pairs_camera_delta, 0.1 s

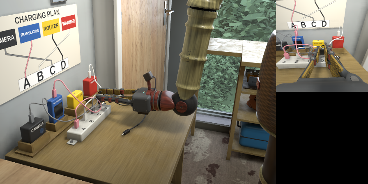R -119 14 950, -94 -7 34, 34 -36 87, 15. Base. Camera 457, 1 -92 -39

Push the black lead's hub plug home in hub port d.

position x=-1 y=-2 z=+0 rotation rx=+0.0 ry=+0.1 rz=+0.0 grip=-7 | base forward=+0 left=+0 turn_left=+0.0
